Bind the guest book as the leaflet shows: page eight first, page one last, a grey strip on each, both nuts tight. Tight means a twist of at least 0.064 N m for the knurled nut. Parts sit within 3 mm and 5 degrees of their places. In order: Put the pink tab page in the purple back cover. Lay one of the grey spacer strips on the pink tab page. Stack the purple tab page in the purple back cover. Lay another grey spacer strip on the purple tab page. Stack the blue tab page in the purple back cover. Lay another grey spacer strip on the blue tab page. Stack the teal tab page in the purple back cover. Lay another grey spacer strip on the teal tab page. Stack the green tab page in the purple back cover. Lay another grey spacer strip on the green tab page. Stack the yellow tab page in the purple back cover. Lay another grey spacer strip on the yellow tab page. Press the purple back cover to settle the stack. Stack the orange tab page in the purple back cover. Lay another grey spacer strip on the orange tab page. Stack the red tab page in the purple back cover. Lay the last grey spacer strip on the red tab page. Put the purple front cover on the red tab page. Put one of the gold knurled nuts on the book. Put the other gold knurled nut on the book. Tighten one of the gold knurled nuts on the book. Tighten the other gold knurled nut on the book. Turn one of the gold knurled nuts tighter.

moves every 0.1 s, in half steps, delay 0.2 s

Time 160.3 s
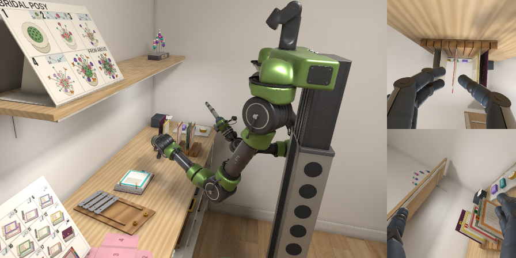C521 R531616615459484590543583535126t500420642i512580643m488579644e647631568 L475656604531540586406499534020t500520645i512482646m488482647e533649489

L553494555529498492500
L555494552526498493500
L551494545523496494500
L548494539521496495500
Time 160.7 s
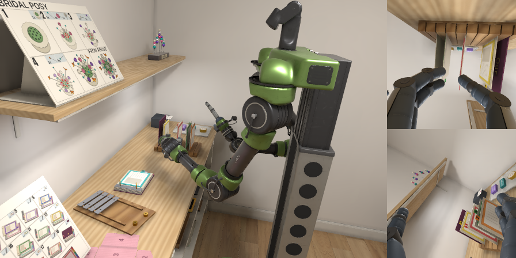C521 R531616615459484590543583535126t500420642i512580643m488579644e647631568 L484655614532525591406499534021t500520645i512482646m488482647e536649490

L542494532518496495500
L537496525516496495500
L524496514
L513498504
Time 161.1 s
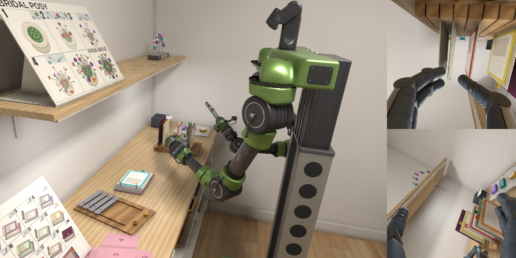C521 R531616615459484590543584535126t500420642i512580643m488579644e647631568 L491654621531513594405498532021t500520645i512482646m488482647e539649492

hold
hold
hold
L506492519t500496500i500503501m500505500
L513488538501500503500t500495500i500504501
